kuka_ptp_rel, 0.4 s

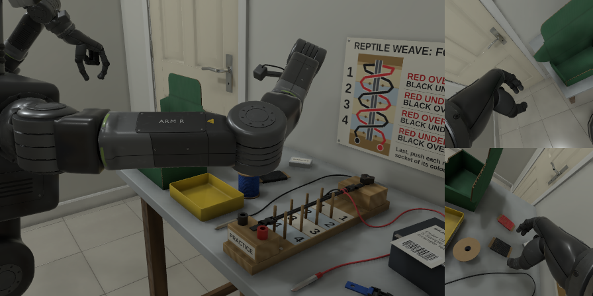R joints 96 49 -66 70 104 -81 -40, 603 -285 144, 0 -1 -100, 48 88 0, 68, tips 15 6 125, 24 89 126, 6 88 125, -10 40 66, -21 39 60. L joints 100 61 -43 125 87 -106 50, 406 244 261, 0 0 -100, -98 17 0, 28, tips 15 -26 124, 23 -68 125, 7 -69 126, -10 -40 66, -22 -39 60. Torso joints 181. Base. Camera -178 -810 440, 69 63 -34, 67 -74 -1

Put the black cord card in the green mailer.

R: PTP_REL {A1 -3.53, A2 -0.08, A3 -0.06, A4 0.90, A5 -0.98, A6 3.18, A7 -0.76}
L: GRIP(28.3)
